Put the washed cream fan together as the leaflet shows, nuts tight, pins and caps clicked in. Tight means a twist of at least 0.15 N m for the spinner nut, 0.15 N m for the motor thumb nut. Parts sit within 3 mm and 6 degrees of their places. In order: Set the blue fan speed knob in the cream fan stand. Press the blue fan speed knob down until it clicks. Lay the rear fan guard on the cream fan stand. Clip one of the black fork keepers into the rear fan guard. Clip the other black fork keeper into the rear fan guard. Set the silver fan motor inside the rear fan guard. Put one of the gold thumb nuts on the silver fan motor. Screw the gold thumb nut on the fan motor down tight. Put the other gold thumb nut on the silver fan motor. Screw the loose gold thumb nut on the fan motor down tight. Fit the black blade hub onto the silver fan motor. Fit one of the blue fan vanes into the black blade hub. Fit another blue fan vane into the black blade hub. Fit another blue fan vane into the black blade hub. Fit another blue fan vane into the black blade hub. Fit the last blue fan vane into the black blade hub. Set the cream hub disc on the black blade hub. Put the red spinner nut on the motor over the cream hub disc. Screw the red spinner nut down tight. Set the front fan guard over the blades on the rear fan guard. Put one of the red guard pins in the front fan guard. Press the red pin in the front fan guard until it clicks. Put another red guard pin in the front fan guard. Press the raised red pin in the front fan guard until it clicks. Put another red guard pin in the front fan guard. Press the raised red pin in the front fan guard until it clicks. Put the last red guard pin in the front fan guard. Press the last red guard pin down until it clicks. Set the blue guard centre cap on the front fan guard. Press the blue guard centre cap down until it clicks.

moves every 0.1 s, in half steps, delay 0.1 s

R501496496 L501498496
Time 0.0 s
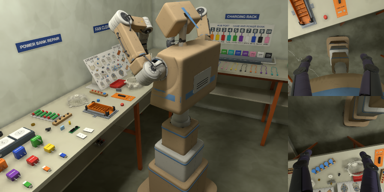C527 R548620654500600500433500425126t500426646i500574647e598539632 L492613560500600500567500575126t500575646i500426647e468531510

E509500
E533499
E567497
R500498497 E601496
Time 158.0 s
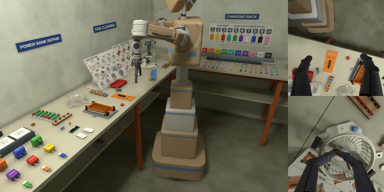C527 R505653810500600500511500401004t500490646i500510647e543567776 L482636590500600500481500402126t500575646i500426647e492545542

R505492496500418500500t500501499
R503494495500432500500t500502499i500499500
hold
R502496497502496501500
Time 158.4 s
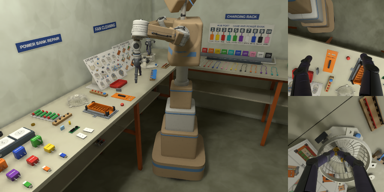C527 R505652810501600499544499410006t500488647i500511647e544564777 L482636590500600500481500402126t500575646i500426647e492545542

hold
hold
R503496495500452500500
R503496495500402500500
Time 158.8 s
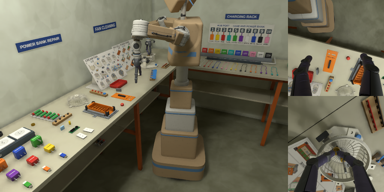C527 R505652810500600500549500413004t500489646i500510647e545564777 L482636590500600500481500402126t500575646i500426647e492545542

R503496495499378502500
R503496495499380502500e497498498
R502496497500380500500
R504498498502378501500e497508498
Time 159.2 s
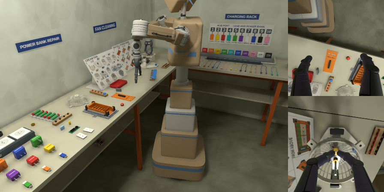C527 R505652810500600500592500461004t500489646i500510647e545562777 L482636590500600500481500402126t500575646i500426647e492545542

R502496497501378503500
R505498496500388500500
R502504497500428500500
R502508497500478500500
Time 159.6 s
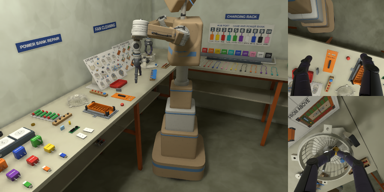C527 R505652810500600500585500552004t500489646i500510647e545562777 L482636590500600500481500402126t500575646i500426647e492545542

R504508498500544500500
R504508498500592500500
R504508498500618500500
R504508498500624500500
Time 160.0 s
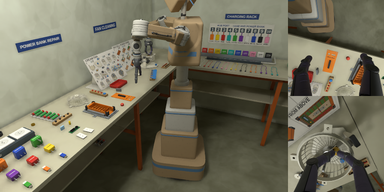C527 R505653809500600500593500536004t500490646i500510647e545563777 L482636589500600500481500402126t500575646i500426647e492545542

R504508498500624500500
R504508498500622500500
R504508498498622499500
R503508499498624499500e488508493
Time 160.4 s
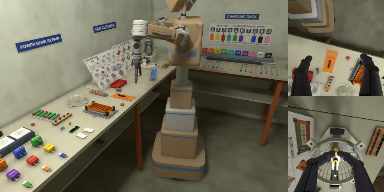C527 R505653809500600500588500452004t500490646i500510646e545566777 L482636590500600500481500402126t500575646i500426647e492545542

R503508499500624500500e495504497
R504506498500616500500e498504499
R504500498500576500500
R503494499500524500500t500499500
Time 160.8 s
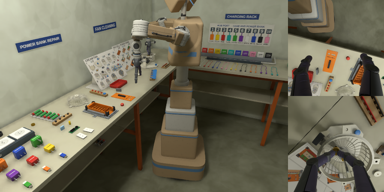C527 R505653809500600500523500403004t500490646i500510646e544567776 L482636589500600500481500402126t500575646i500426647e492545542

R503492499500460500500
R504492498500410500500
R506494494500386500500
R505496496500378500500
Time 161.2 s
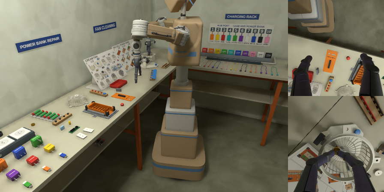C527 R505652810500600500540500408004t500489646i500510647e544565777 L482636590500600500481500402126t500575646i500426647e492545542

R503496495500378500500
R502496497499380502500
R502496497499382502500e496496500
R502496497502380501500e497500501
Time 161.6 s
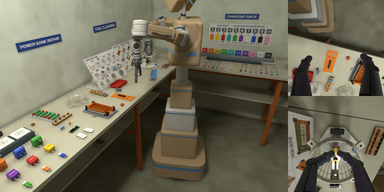C527 R505652809501600500592499462004t500489646i500510647e545563777 L482636590500600500481500402126t500575646i500426647e492545542

R504496498502380501500
R505496496500390500500e493506496
R503504495500428500500
R502510497500480500500
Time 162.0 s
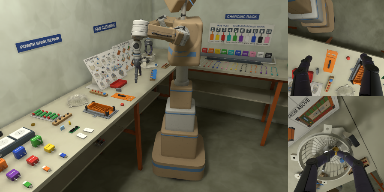C527 R505652810500600500585500553004t500489646i500510647e545562777 L482636590500600500481500402126t500575646i500426647e492545542

R502508497500542500500
R502506497500592500500i500501500
R502506497500616500500
R501506498500624500500t500500501
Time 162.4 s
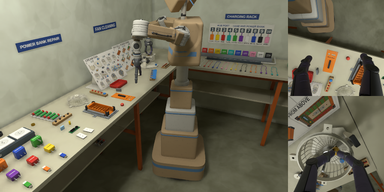C527 R505653809500600500589500545004t500489646i500510646e544565777 L482636589500600500481500402126t500575646i500426647e492545542

R503506499500626500500
R504506498500626500500e495510497
R504506498500624500500
R504506498500624500500i500499501e497506498
